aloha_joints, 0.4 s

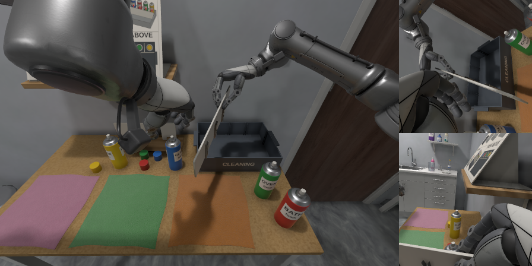R joints 81 55 -53 88 135 -70 -13, 617 -72 291, -42 32 -85, 32 93 20, 0, tips 17 41 133, 24 57 135, 6 56 135, -11 54 130. L joints 124 64 -78 131 -93 73 -137, 427 73 330, 34 30 -89, -66 75 0, 47, tips 14 -22 133, 25 -85 135, 6 -86 135, -11 -88 131. Torso joints 604. Base. Head 0 38. Camera 141 0 545, 79 0 -62, 0 -100 0
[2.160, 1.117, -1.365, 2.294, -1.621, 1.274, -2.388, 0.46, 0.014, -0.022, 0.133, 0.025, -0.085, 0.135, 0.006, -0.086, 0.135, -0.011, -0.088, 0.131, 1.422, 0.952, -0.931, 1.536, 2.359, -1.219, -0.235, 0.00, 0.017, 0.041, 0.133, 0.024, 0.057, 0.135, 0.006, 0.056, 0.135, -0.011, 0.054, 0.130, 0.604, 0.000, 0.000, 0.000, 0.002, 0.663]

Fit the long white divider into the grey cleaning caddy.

[2.126, 0.971, -1.365, 2.222, -1.726, 1.172, -2.492, 0.50, 0.013, -0.017, 0.134, 0.025, -0.084, 0.135, 0.006, -0.085, 0.135, -0.011, -0.085, 0.131, 1.463, 0.901, -0.912, 1.513, 2.342, -1.370, -0.406, 0.00, 0.018, 0.075, 0.116, 0.020, 0.034, 0.123, 0.006, 0.048, 0.131, -0.011, 0.051, 0.129, 0.604, 0.000, 0.000, 0.000, 0.001, 0.663]
